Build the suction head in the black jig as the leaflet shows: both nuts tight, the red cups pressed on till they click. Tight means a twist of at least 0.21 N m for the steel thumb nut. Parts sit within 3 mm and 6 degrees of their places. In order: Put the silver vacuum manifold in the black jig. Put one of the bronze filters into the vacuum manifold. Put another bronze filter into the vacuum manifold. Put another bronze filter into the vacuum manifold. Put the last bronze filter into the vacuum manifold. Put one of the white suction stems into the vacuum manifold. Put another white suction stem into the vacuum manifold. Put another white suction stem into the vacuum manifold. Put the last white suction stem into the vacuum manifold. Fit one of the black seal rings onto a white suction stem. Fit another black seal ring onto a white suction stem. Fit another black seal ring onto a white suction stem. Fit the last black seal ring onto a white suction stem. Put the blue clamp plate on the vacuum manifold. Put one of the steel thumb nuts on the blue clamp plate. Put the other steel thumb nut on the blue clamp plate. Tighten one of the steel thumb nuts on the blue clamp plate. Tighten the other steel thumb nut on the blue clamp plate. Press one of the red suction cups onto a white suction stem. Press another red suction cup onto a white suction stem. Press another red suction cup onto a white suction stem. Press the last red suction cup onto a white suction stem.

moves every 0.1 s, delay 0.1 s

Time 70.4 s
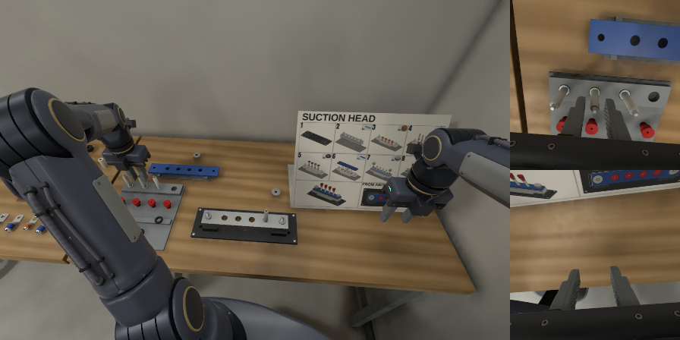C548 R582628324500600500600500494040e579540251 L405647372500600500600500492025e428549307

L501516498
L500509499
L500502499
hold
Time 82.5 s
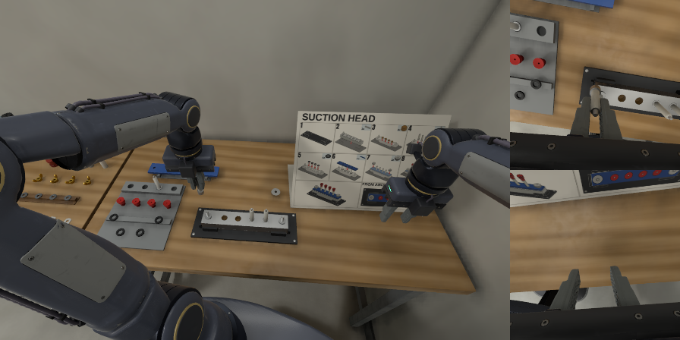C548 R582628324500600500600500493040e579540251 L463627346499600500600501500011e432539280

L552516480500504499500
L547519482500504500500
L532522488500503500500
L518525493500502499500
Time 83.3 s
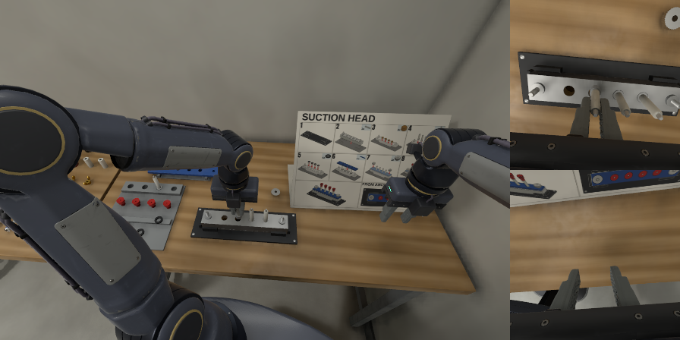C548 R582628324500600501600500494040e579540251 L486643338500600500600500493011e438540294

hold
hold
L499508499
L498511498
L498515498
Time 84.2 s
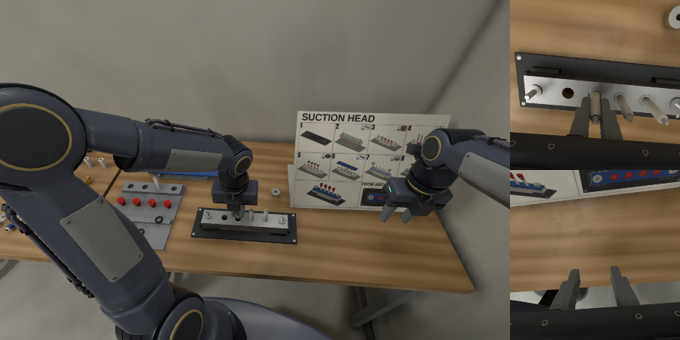C548 R582629324500600501600500493040e579540252 L486646338500600502600500493011e439540296

hold
hold
hold
L499503499
L499498499
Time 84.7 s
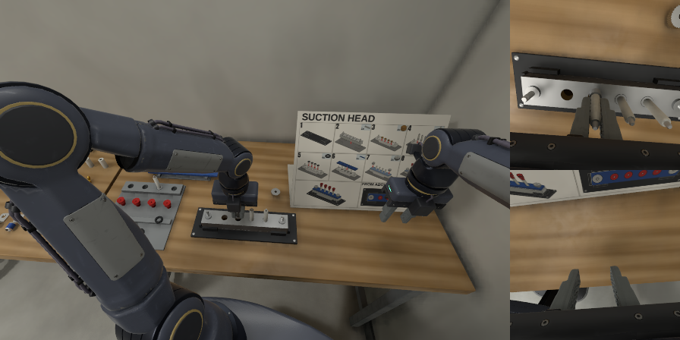C548 R582629324500600501600500494040e579540252 L486647338500600501600500493011e440540297

L499493499
L499489499
L499491499
L500496499
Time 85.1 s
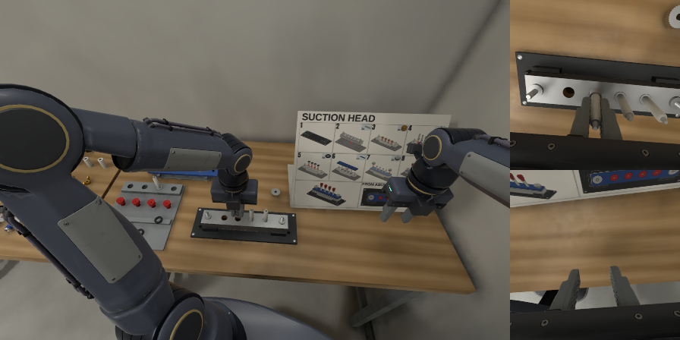C548 R582628324500600500600500493040e579540251 L485645338500600500600500493011e439540295

hold
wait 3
L498500499
hold
hold
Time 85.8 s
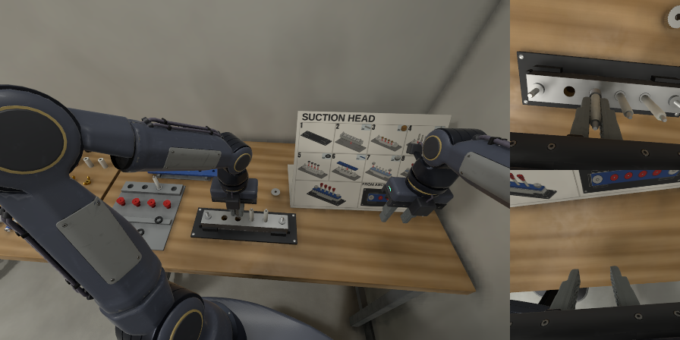C548 R582628324500600500600500494040e579540251 L485644338500600500600500493011e439540295

hold
L500501498498500500500
L500503497496500500500
L500504497495500501500
L500503497496500501500
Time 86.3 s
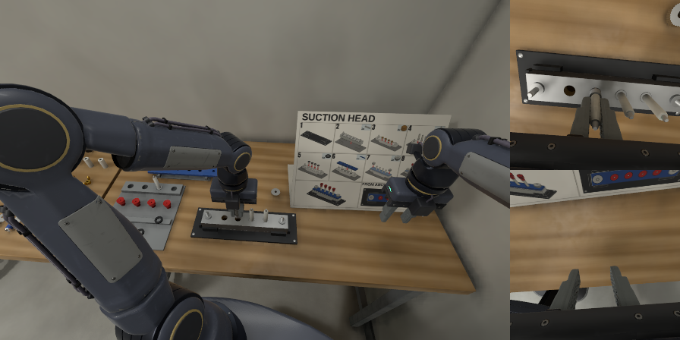C548 R582628324500600500600500494040e579540251 L485645337500600497600500493011e439540296

hold
hold
hold
L500501499
L500504499
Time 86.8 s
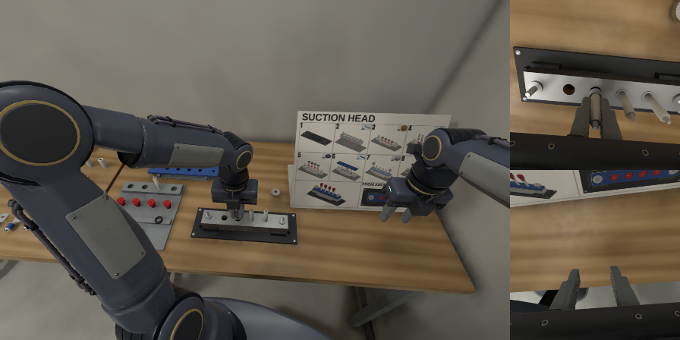C548 R582628324500600500600500494040e579540251 L485646337499600494600500493011e440540297

L499506499
L499506499
L500505499
L500505499
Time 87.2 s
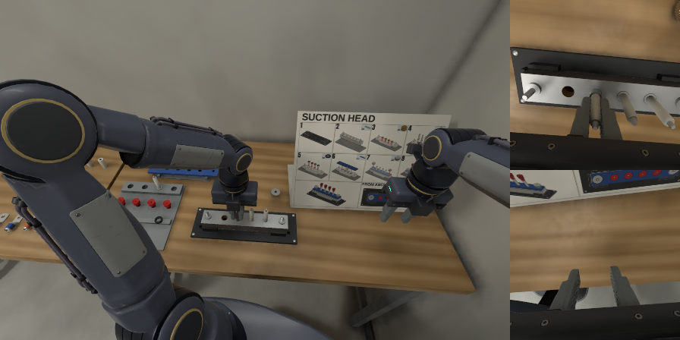C548 R582628324500600500600500494040e579540251 L485648337499600494600500493011e440541299

L500505499
L500506499
L500504499
L499502499
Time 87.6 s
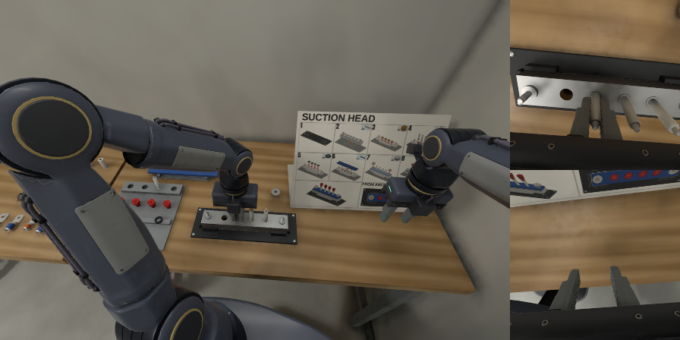C548 R582628324500600500600500494040e579540251 L485650337499600494600500493011e441541300

L500500499
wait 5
L499500499500500500515
L499500499500500500511
hold
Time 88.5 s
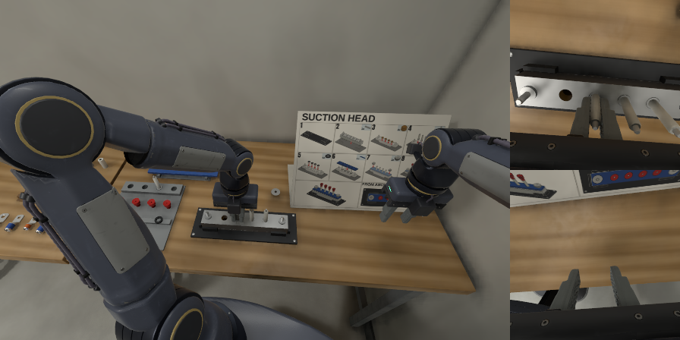C548 R582628324500600500600500494040e579540251 L485651337499600494600500493011e441541300

hold
hold
hold
L500495499
L500482500502500499500
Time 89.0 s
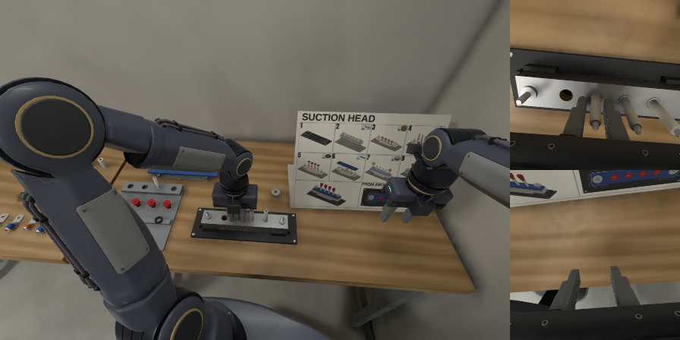C548 R582628324500600500600500494040e579540251 L485651337499600494600501493022e441541300

L500468500503500499500
L500458500504500499500
L497457502504500500500
L488464506503500500500
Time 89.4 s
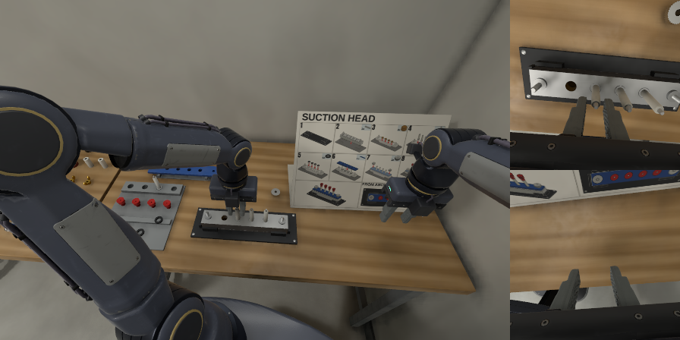C548 R582628324500600500600500493040e579540251 L485642337500600496600500493022e437539292

L476476511501500500503
L463486518
L454492522
L449497524
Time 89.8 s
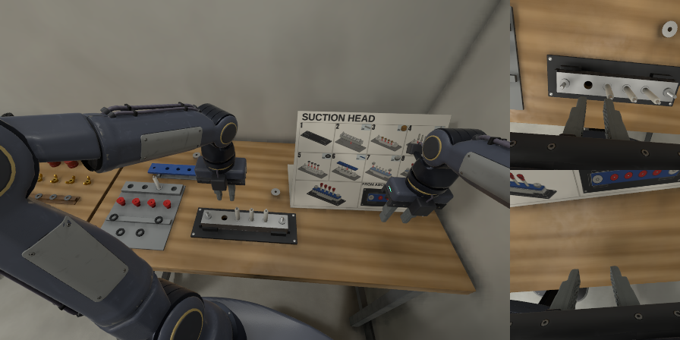C548 R582628324500600500600500494040e579540251 L476629342500600500600500493022e433539284

L450500524
L450502524
L450504524
L449506524
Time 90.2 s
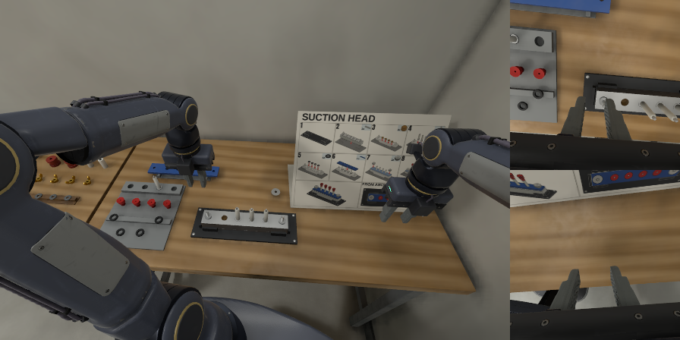C548 R582628324500600500600500494040e579540251 L456628352501600500600499493025e432539284

L450508524
L450510524
L452512523
L453515522
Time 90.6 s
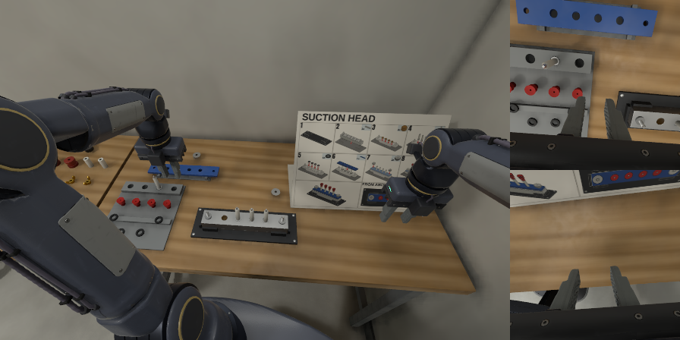C548 R582628324500600501600500494040e579540251 L436632362501600499600499493025e433540291

L459518519
L471519513
L485515507
L494508502
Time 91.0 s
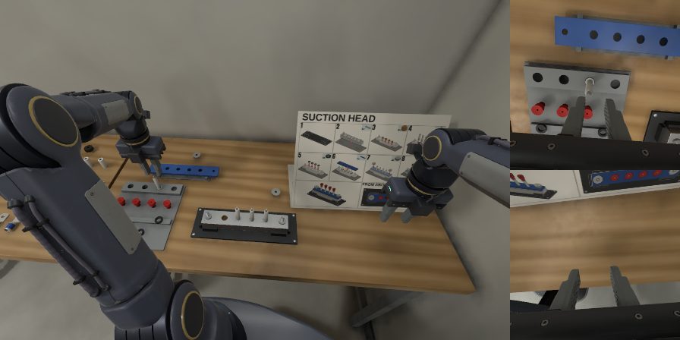C548 R582628324500600500600500494040e579540251 L419639370501600499600499493025e432545301

hold
hold
hold
hold
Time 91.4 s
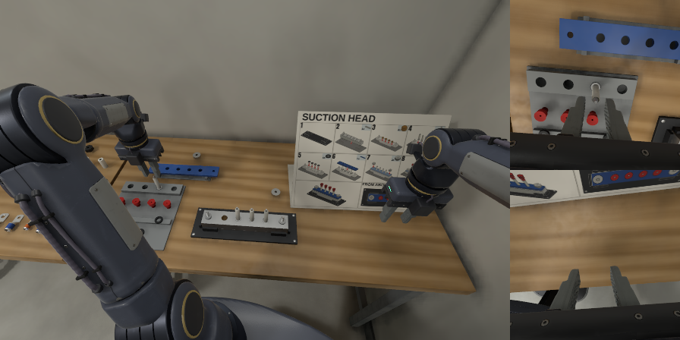C548 R582628324500600500600500494040e579540251 L417641371500600500600500493025e431545303

hold
L501499499
L502498499
hold
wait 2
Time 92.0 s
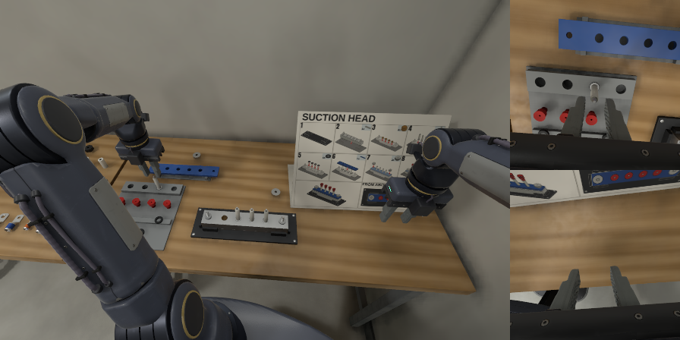C548 R582628324500600500600500494040e579540251 L418641371500600500600500493025e431545303

L500509499
L500519499
L500525498
L500524499
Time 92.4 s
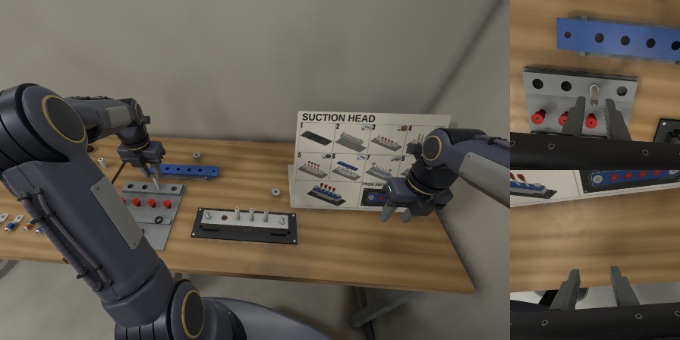C548 R582628324500600500600500494040e579540251 L418645371500600500600500493025e431546305

L499520499
L500516499
L500508499
hold
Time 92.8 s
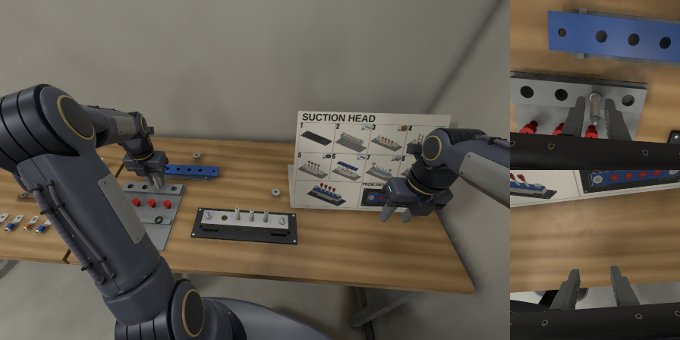C548 R582628324500600500600500494040e579540251 L418654371500600500600500493025e431549309

L500499499
L501499499500500500475
hold
hold
L500499499
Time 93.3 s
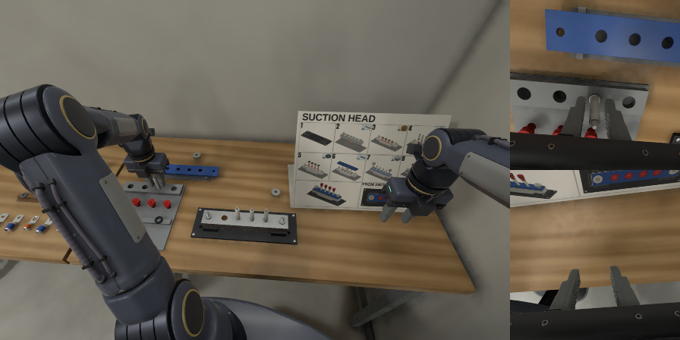C548 R582628324500600500600500494040e579540251 L418654371500600500600500493024e431549309

hold
hold
L500497499
L500485499
L502471498
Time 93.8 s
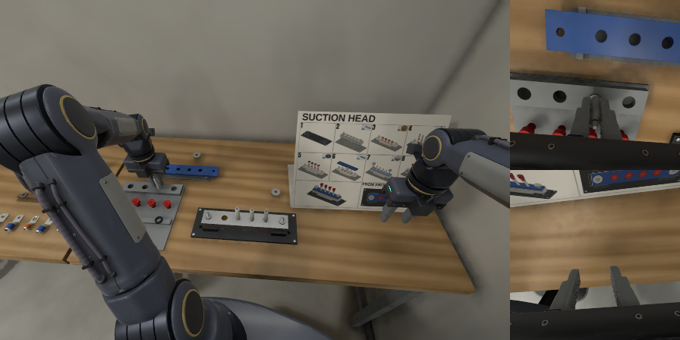C548 R582628324500600500600500494040e579540251 L418654371500600500600500493011e431549309

L512465493
L524468486
L537474479
L545478474
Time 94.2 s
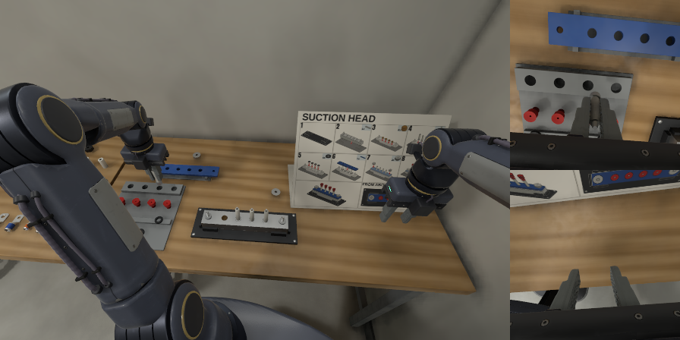C548 R582628324500600500600500494040e579540251 L422642368500600500600500493011e432544301

L548482472500500500500
L550485471
L551489471
L551492472
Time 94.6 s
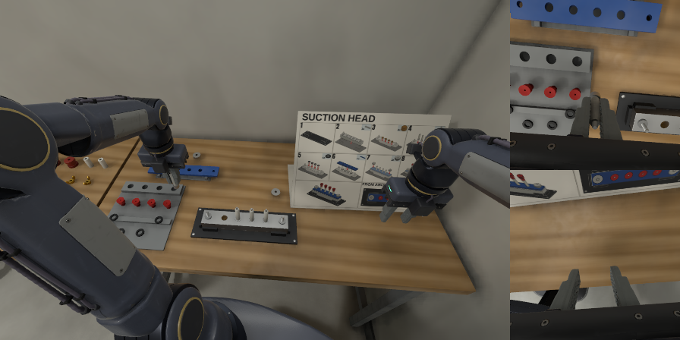C548 R582628324500600500600500494040e579540251 L441635358500600500600500493011e433540288

L550494472
L551497471
L548503473
L544509475
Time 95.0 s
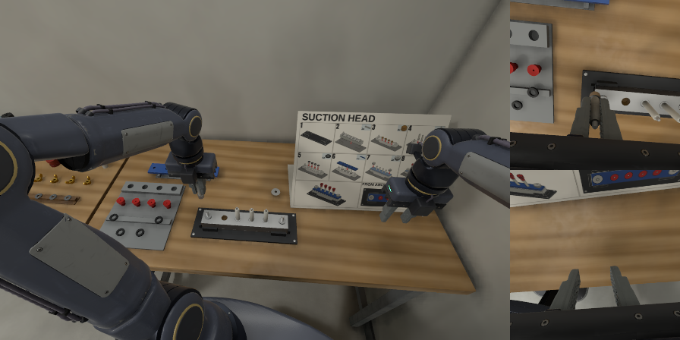C548 R582628324500600500600500494040e579540251 L462632346499600500600501493011e432539283

L530516482
L516521490
L505523496
L501521499
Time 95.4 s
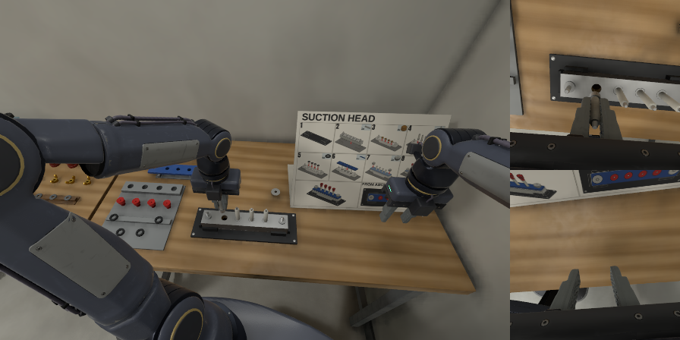C548 R582628324500600500600500493040e579540251 L475638339500600500600500493011e434539286

L499513499
hold
hold
hold
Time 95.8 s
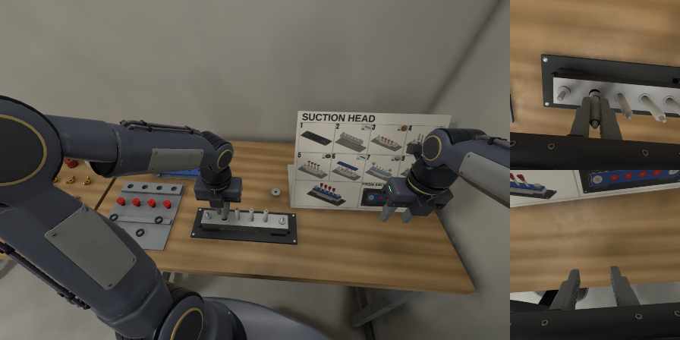C548 R582628324500600500600500494040e579540251 L475644339500600500600500493011e436539290

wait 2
L500500500
hold
L499500500
hold
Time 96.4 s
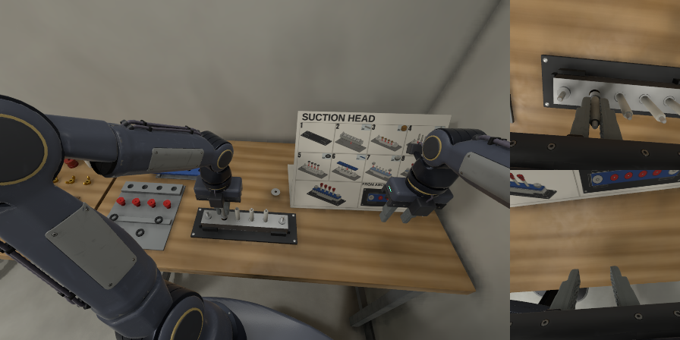C548 R582628324500600500600500494040e579540251 L475644339500600500600500493011e436539290

hold
hold
L500503499
L500507499
L500508499
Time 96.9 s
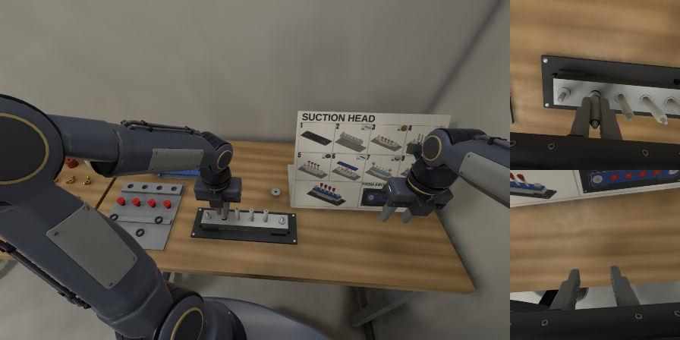C548 R582628324500600500600500494040e579540251 L475645339500600500600500493011e436539290

L500508499
L500508499
L500507499
hold
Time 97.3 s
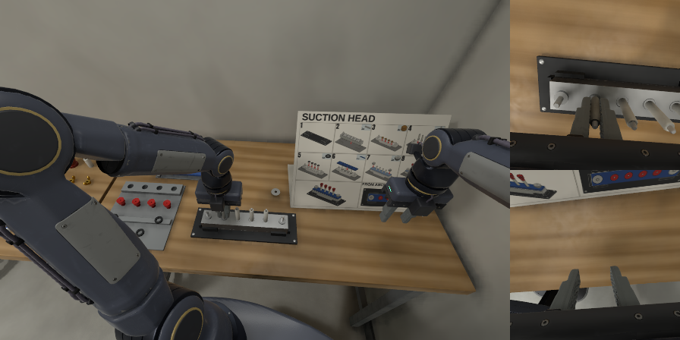C548 R582628324500600500600500494040e579540251 L475649339500600500600500493011e437540293

L500501499
hold
hold
L500499499
hold
hold
hold
L500500499500500500515
L500500499500500500511
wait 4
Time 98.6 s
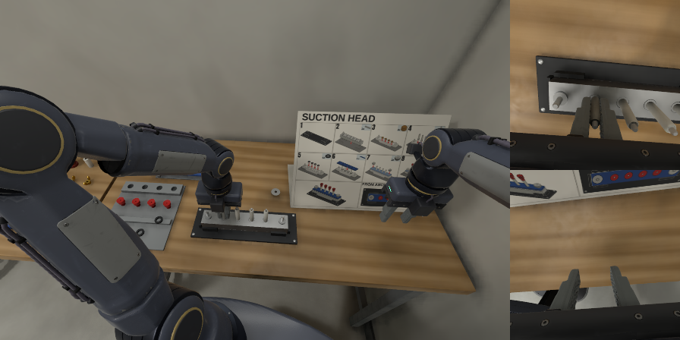C548 R582628324500600500600500493040e579540251 L475649339500600500600500493011e437540293

hold
hold
L499494499
L499481499
